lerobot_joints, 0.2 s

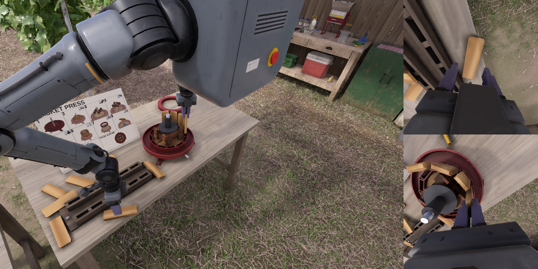R joints 66 38 -106 111 -67 -28 10, 329 -164 985, 0 0 -100, -50 -87 0, 11. L joints 43 60 -115 104 -25 -34 -3, 194 326 845, 0 0 -100, -86 51 0, 59. Torso joints 656. Base. Camera -317 477 1610, 49 -60 -63, -73 -68 8
{"right_j1.pos": 66.2, "right_j2.pos": 38.0, "right_j3.pos": -106.2, "right_j4.pos": 111.1, "right_j5.pos": -66.6, "right_j6.pos": -28.3, "right_j7.pos": 9.8, "right_grip.pos": 12, "left_j1.pos": 42.8, "left_j2.pos": 59.8, "left_j3.pos": -114.6, "left_j4.pos": 103.7, "left_j5.pos": -25.3, "left_j6.pos": -34.3, "left_j7.pos": -2.6, "left_grip.pos": 63, "t1.pos": 656.4, "forward.pos": 0.0, "left.pos": 0.0, "turn_left.pos": 0.0}

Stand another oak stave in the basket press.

{"right_j1.pos": 65.1, "right_j2.pos": 37.4, "right_j3.pos": -106.5, "right_j4.pos": 110.0, "right_j5.pos": -66.0, "right_j6.pos": -28.6, "right_j7.pos": 9.8, "right_grip.pos": 0, "left_j1.pos": 40.4, "left_j2.pos": 57.2, "left_j3.pos": -114.9, "left_j4.pos": 98.6, "left_j5.pos": -21.8, "left_j6.pos": -32.2, "left_j7.pos": -4.4, "left_grip.pos": 63, "t1.pos": 656.3, "forward.pos": 0.0, "left.pos": 0.0, "turn_left.pos": 0.0}
